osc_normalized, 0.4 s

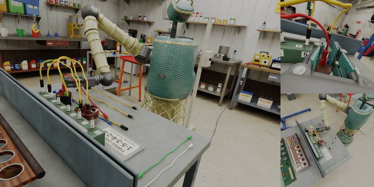R 772 -368 144, 83 -56 -2, -56 -83 1, 21. Base. Camera 1486 366 467, -87 -36 -34, -41 91 11

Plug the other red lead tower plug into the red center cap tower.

[-0.289, 0.215, 0.127, 0.012, 0.019, 0.004, 0.51, 0.000, 0.000, 0.000]
